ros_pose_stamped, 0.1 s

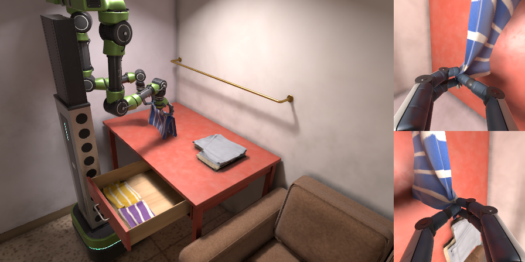R 453 -150 975, 62 -1 -78, 78 -4 62, 0, tips 0 -8 145, 12 2 146, -12 3 146. L 456 81 975, 62 -1 -78, -78 1 -62, 0, tips 0 6 141, 12 -7 144, -12 -8 144. Base. Camera -534 -1519 1747, 59 65 -47, 76 -65 4
right_pose: {position: {x: 0.4530, y: -0.1496, z: 0.9749}, orientation: {x: 0.683, y: 0.652, z: 0.235, w: 0.230}}
right_gripper: {position: 0.0000}
right_thumb: {thumb_x: 0.0000, thumb_y: -0.0082, thumb_z: 0.1445}
right_index: {index_x: 0.0115, index_y: 0.0024, index_z: 0.1459}
right_middle: {middle_x: -0.0115, middle_y: 0.0034, middle_z: 0.1457}
left_pose: {position: {x: 0.4561, y: 0.0812, z: 0.9747}, orientation: {x: -0.664, y: 0.671, z: -0.238, w: 0.230}}
left_gripper: {position: 0.0000}
left_thumb: {thumb_x: 0.0000, thumb_y: 0.0056, thumb_z: 0.1414}
left_index: {index_x: 0.0115, index_y: -0.0075, index_z: 0.1440}
left_middle: {middle_x: -0.0115, middle_y: -0.0083, middle_z: 0.1438}
base: {forward: 0.0000, left: 0.0000, turn_left: 0.000}

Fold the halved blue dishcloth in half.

right_pose: {position: {x: 0.4582, y: -0.1497, z: 0.9904}, orientation: {x: 0.677, y: 0.645, z: 0.253, w: 0.248}}
right_gripper: {position: 0.0005}
right_thumb: {thumb_x: 0.0000, thumb_y: 0.0142, thumb_z: 0.1319}
right_index: {index_x: 0.0115, index_y: -0.0153, index_z: 0.1365}
right_middle: {middle_x: -0.0115, middle_y: -0.0133, middle_z: 0.1372}
left_pose: {position: {x: 0.4620, y: 0.0811, z: 0.9903}, orientation: {x: -0.658, y: 0.665, z: -0.253, w: 0.245}}
left_thumb: {thumb_x: 0.0000, thumb_y: -0.0090, thumb_z: 0.1335}
left_index: {index_x: 0.0115, index_y: 0.0055, index_z: 0.1380}
left_middle: {middle_x: -0.0115, middle_y: 0.0034, middle_z: 0.1384}
